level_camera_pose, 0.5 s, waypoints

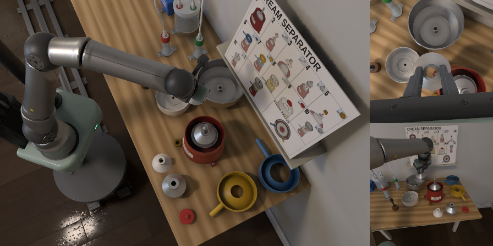R 31 885 441, 23 90 36, 84 0 -54, 28. Base. Camera 1934, -1 94 35, 100 1 0
R508721360523590536584500446028 B500500500

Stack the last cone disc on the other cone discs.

R515721336530591529570500429000
